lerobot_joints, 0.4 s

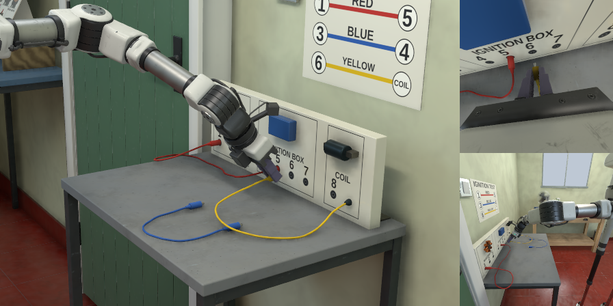R joints -20 91 110 92 132 64 -90, 867 -222 852, 63 0 -77, 0 -100 0, 12. Torso joints 673. Base. Camera -94 -1470 1405, 54 79 -31, 83 -56 2
{"j1.pos": -19.8, "j2.pos": 90.8, "j3.pos": 109.7, "j4.pos": 92.4, "j5.pos": 132.3, "j6.pos": 63.8, "j7.pos": -89.5, "grip.pos": 11, "t1.pos": 673.3, "forward.pos": 0.0, "left.pos": 0.0, "turn_left.pos": 0.0}

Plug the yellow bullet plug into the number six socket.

{"j1.pos": -19.4, "j2.pos": 90.2, "j3.pos": 110.0, "j4.pos": 90.3, "j5.pos": 132.5, "j6.pos": 62.6, "j7.pos": -88.6, "grip.pos": 0, "t1.pos": 673.4, "forward.pos": 0.0, "left.pos": 0.0, "turn_left.pos": 0.0}
